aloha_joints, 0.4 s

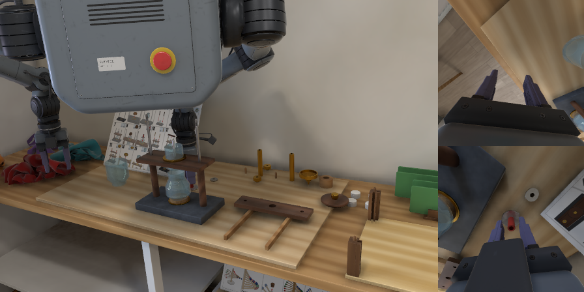R joints 74 6 -114 74 -61 -8 53, 454 -24 51, 0 0 -100, 96 27 0, 34. L joints 92 66 -122 106 -61 -7 -37, 399 400 143, 0 0 -100, 27 -96 0, 56. Torso joints 590. Base. Camera -848 -170 611, 94 3 -33, 1 -100 -7
[1.603, 1.158, -2.126, 1.842, -1.060, -0.119, -0.648, 0.59, 1.292, 0.108, -1.990, 1.283, -1.065, -0.144, 0.925, 0.36, 0.590, 0.000, 0.000, 0.000]

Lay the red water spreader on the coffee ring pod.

[1.603, 1.158, -2.126, 1.842, -1.060, -0.119, -0.648, 0.59, 1.292, 0.108, -1.990, 1.281, -1.065, -0.143, 0.924, 0.00, 0.590, 0.000, 0.000, 0.000]
